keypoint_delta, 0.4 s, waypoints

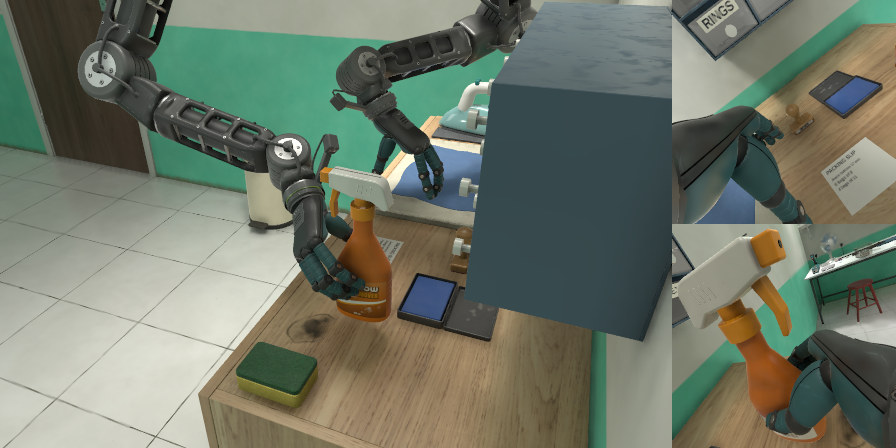R 28 443 614, 75 57 -35, -42 0 -91, 44, tips 14 15 124, 21 74 125, 3 75 125, -13 75 122. L 116 444 892, -2 100 -4, -85 0 52, 96, tips 15 12 123, 21 -106 124, 4 -106 125, -13 -107 122. Camera 550, -1 51 86, 100 2 0

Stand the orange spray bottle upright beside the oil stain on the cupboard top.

R487525556494501489507501515t502536489i500480495m501489497r500493498 L500500500500500499500499499
